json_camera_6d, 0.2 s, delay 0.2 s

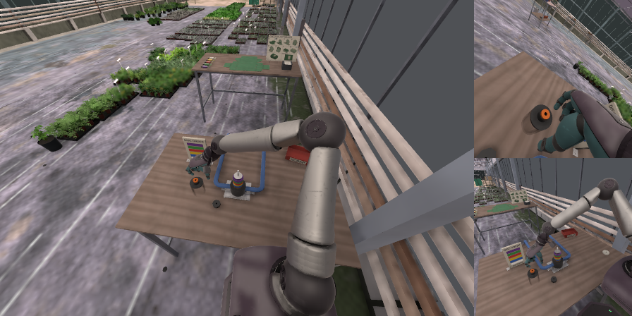R -179 85 762, -1 69 72, -98 -15 12, 44, tips 16 5 126, 15 84 118, 6 44 74, -10 40 66, -22 39 60. Base. Camera 778, 0 -66 -75
{"arm": {"position": [-0.179, 0.085, 0.762], "rotation": [-0.194, 0.709, -0.678, -0.981, -0.151, 0.123], "gripper": 0.044, "thumb": [0.016, 0.005, 0.126], "index": [0.015, 0.084, 0.118], "middle": [0.006, 0.044, 0.074], "ring": [-0.010, 0.040, 0.066], "little": [-0.022, 0.039, 0.060]}, "base": [0.000, 0.000, 0.000]}

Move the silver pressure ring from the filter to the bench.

{"arm": {"position": [-0.078, 0.051, 0.726], "rotation": [-0.353, 0.575, -0.738, -0.933, -0.279, 0.228], "gripper": 0.034, "thumb": [0.016, 0.014, 0.110], "index": [0.016, 0.079, 0.108], "middle": [0.006, 0.044, 0.073], "ring": [-0.010, 0.040, 0.065], "little": [-0.021, 0.039, 0.059]}, "base": [0.000, 0.000, 0.001]}
